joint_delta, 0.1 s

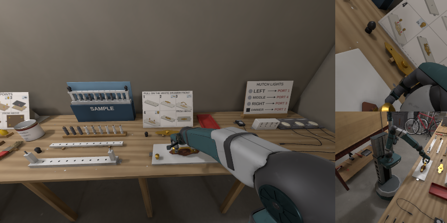R joints -27 7 119 17 0, 496 244 905, 0 0 -100, 89 46 0, 17, tips 13 25 125, 17 69 126, 7 44 70. Torso joints 476. Base. Head 12 31. Camera 28 191 1451, 84 17 -52, 20 -98 0

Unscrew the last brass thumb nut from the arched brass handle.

R500500500500500501t503499500i497501500m500500500 B500500500 E500501
